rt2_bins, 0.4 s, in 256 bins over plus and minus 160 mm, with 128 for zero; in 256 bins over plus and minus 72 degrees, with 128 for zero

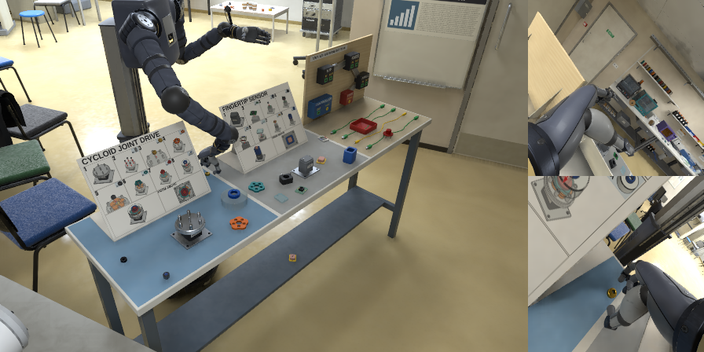R 294 -265 12, 0 0 -100, -95 32 0, 32, tips 16 14 111, 15 79 111, 6 43 74, -10 40 66, -22 39 59. L 460 166 465, 35 -93 -7, -94 -35 -6, 96, tips 15 12 123, 21 -106 124, 4 -106 125, -13 -107 122, -28 -104 102. Base. Camera 636 -1690 963, -6 83 -56, 100 8 1

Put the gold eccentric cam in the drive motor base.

0 128 128 115 128 128 128 209 129 133 127 129 122 128 128 129 128 127 128 128 129 128 129 128 128 128 128 128 128 0 128 128 128 128 128 128 128 128 128 128 128 128 128 128 128 128 128 128
